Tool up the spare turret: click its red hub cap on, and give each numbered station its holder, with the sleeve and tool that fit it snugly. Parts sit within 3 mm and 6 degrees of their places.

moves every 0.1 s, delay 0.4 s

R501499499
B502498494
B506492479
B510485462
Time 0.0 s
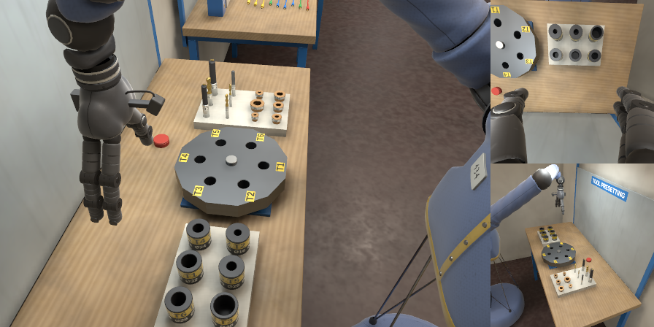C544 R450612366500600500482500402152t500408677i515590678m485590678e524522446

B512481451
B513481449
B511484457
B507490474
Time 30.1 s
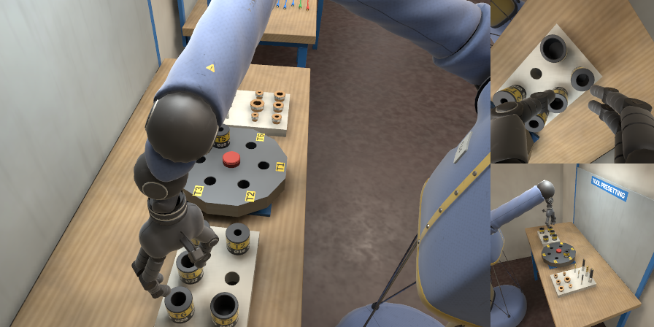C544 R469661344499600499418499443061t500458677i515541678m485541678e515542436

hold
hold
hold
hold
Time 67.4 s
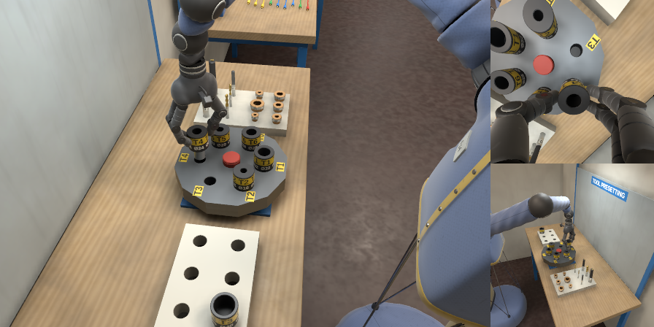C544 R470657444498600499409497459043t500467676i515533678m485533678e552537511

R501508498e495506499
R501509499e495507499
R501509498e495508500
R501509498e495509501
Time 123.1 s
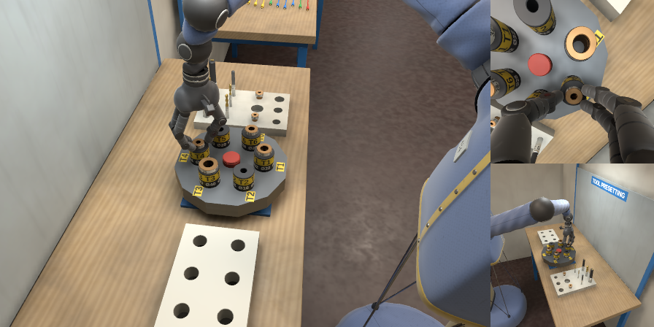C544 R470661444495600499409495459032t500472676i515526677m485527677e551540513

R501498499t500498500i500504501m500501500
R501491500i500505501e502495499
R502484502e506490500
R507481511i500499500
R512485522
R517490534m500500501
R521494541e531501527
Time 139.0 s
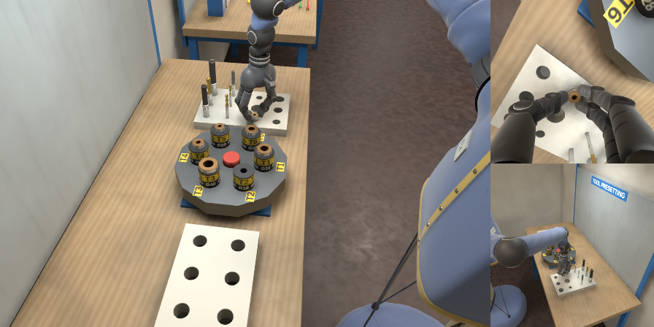C544 R509682500496600498409496458012t500483676i515518678m485516678e600560553

R498453483e500477491
R497455471e492478488
R496460461e485477485
R496466455e481478483
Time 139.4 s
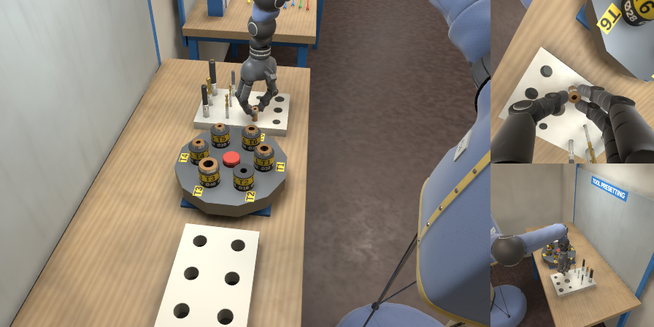C544 R509672500496600498409495458012t500483676i515518678m485516678e603554552

R495473450e477481482
R495478448e475480479
R495483446e475470472
R494485445e474470470
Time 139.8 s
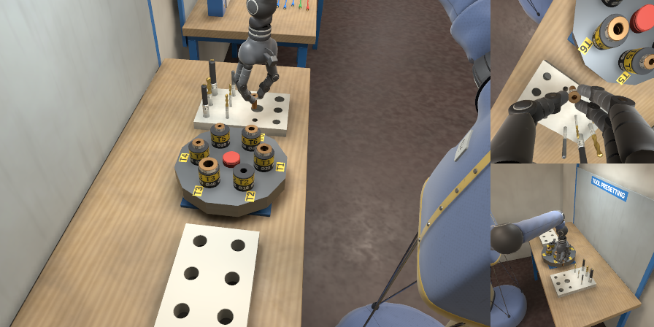C544 R508654487496600499409495458012t500483676i515518678m485516678e597543546

R494488444e472479472
R494490444e471488475
R495492445e470492474
R495494445e469493473
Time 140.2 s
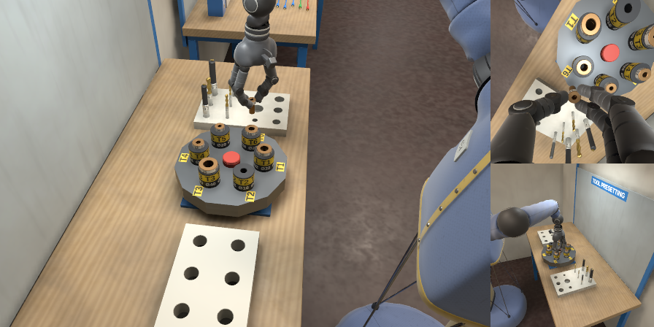C544 R506646466496600499409496458012t500483676i515518678m485516678e586531533

R495498446e468495473
R495502448e468498473
R496509458e472504478
R497514468e477508485
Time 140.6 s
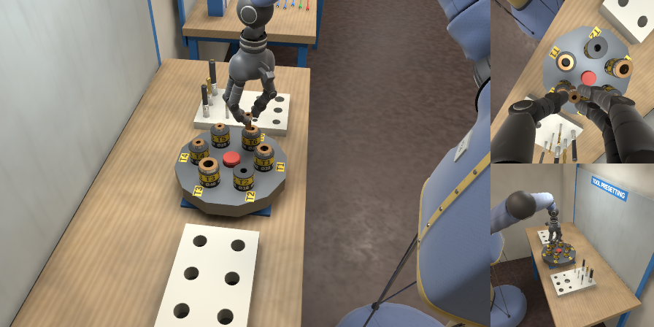C544 R503642443496600499409496459012t500483676i515518678m485516678e572525520

R499516482e484511494
R500514492e490511501
R501509498e496508504
hold
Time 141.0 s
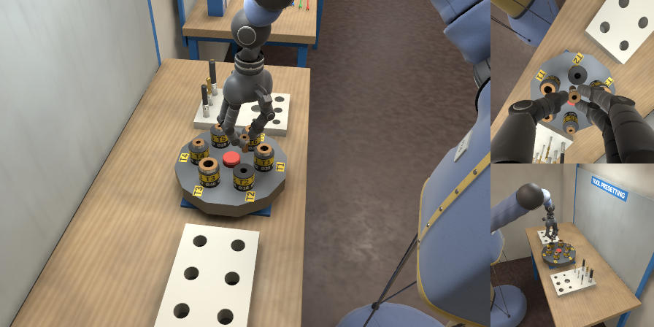C544 R501645424497600499409497459012t500483676i515518678m485516678e560525509

hold
R500499498
R500499498
hold
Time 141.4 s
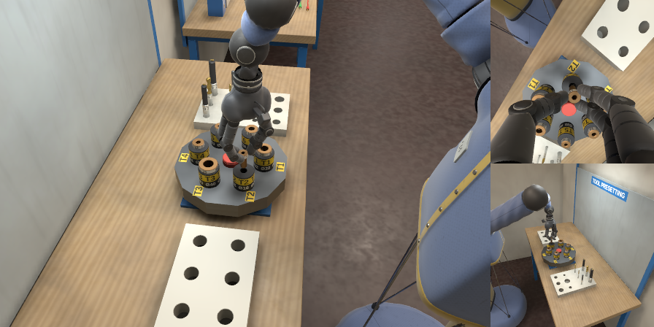C544 R500650421496600498409496459012t500483676i515518678m485516678e557527509

R501499499
R502504499499500502500
R502508499498500504500
R502509500498500503500
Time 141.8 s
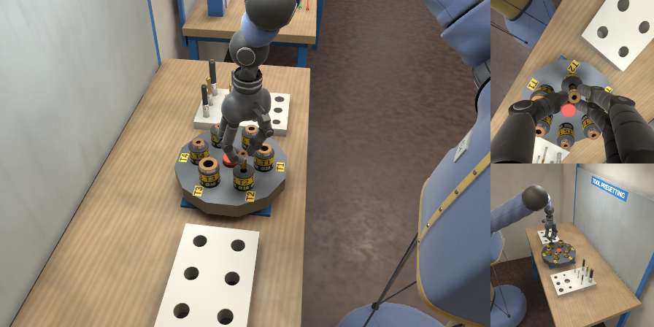C544 R500650421496600498409496458012t500483676i515518678m485516678e556527509

R501507499
R500507498
R500509498
R501512499
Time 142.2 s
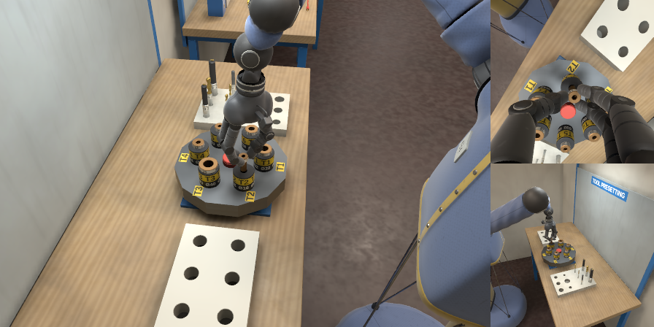C544 R501653421493600496409492459012t500483676i515518678m485516678e557530511

R501513499500500501500e495509502
R501510499e497506502
R501506499
hold
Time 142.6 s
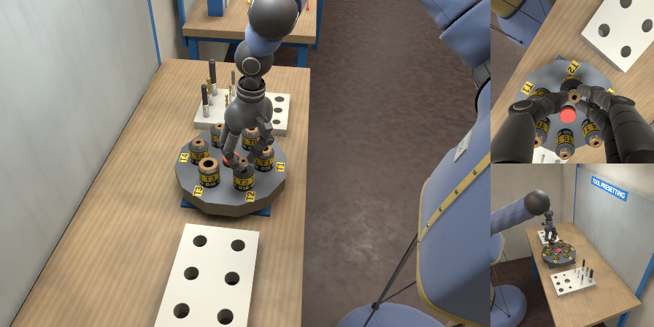C544 R500658421493600496409492459012t500483676i515518678m485516678e555533512

R500502498
R500502498t500509497i500490496m500491496
hold
Rt500507498i500493497m500493497
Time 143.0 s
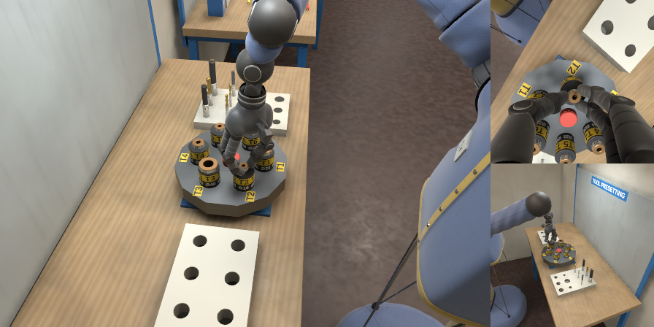C544 R501661421492600496409492459011t500483675i515518678m485516678e554534512

Rt500502499i500498499m500498499
Rt500499500i500501500m500501500
Rt500498500i500502500m500502500
Rt500496500i500503500m500503500
Ri500503500m500503500
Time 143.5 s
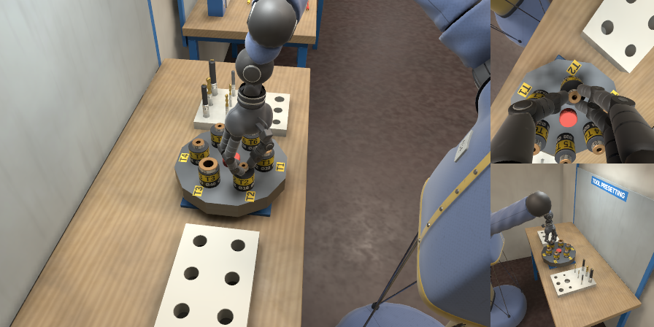C544 R500661421493600496409492459012t500483675i515518677m485516678e554534512

Rt500496501m500503500
Rt500495502i500501500
Rt500495502m500501500
Rt500494502i500499500
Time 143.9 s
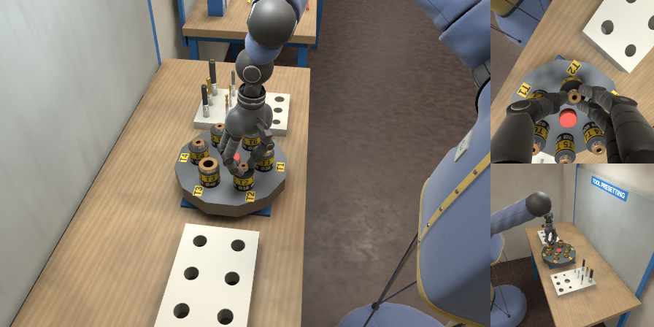C544 R500661421493600496409492459016t500482674i515521678m485519678e554534512

hold
Rt500493503
hold
R501500499t500492503i500501500
R501493500
R500485503t500492503
R497480512t500498501m500502500
R493480522t500502499
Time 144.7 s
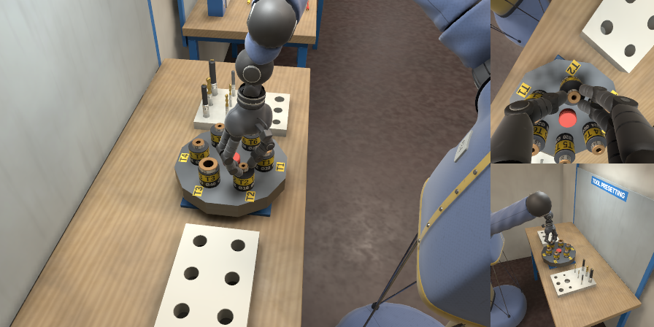C544 R500661421492600496409491459019t500480675i515522678m485521678e554534512

R488483534t500503499e522496517
R485486542e523499518
R483489547501500499500i500501500e523502520
R483491548e520504519
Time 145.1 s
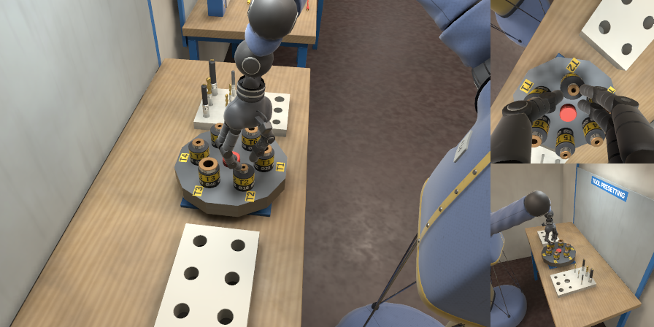C544 R499654426492600496409491459027t500473677i515522678m485522678e560532515

R483492548e518504517
R482493548e516504515
R483494549e514505512
R483494549501500500500e512505511
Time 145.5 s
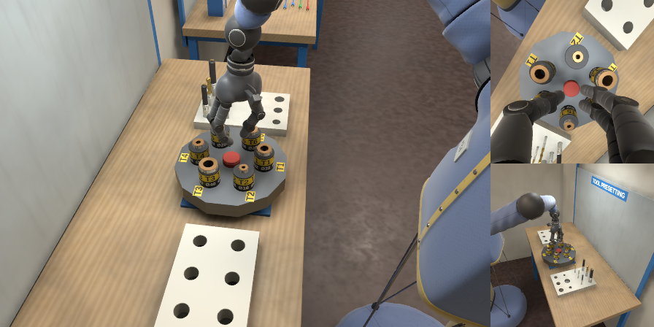C544 R493650443493600496409492458025t500475677i515523678m485523678e569532523

R483495549e509506509
R482496548502501500500e507505508
R483497548e505506506
R483498548e503506505
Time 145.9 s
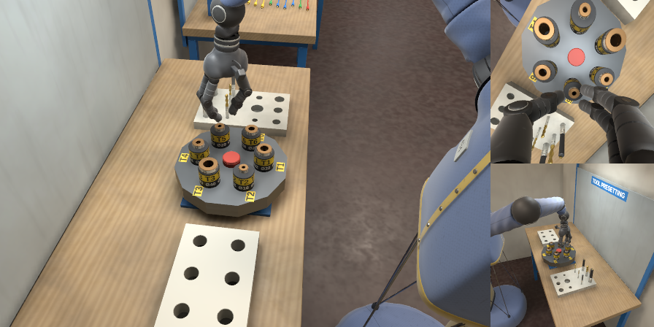C544 R485648464494600496409492458025t500475677i515523678m485523678e576533529

R483500547501500500500e501507505
R484502544e498506503
R487506536e496508503
R490508528
